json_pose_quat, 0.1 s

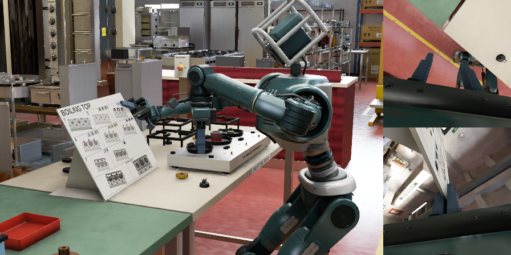R 653 -161 1063, 50 80 32, -81 31 50, 3. L 384 363 1012, 0 0 -100, 0 -100 0, 53. Base. Camera 477 1924 1362, -4 -98 -18, -100 4 0
{"right": {"position": [0.653, -0.161, 1.063], "rotation": [0.576, -0.132, 0.569, 0.572], "gripper": 0.003}, "left": {"position": [0.384, 0.363, 1.012], "rotation": [0.002, -1.000, -0.001, 0.001], "gripper": 0.053}, "base": [0.000, 0.000, 0.000]}

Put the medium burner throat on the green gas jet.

{"right": {"position": [0.655, -0.153, 1.065], "rotation": [0.577, -0.130, 0.566, 0.575], "gripper": 0.000}}
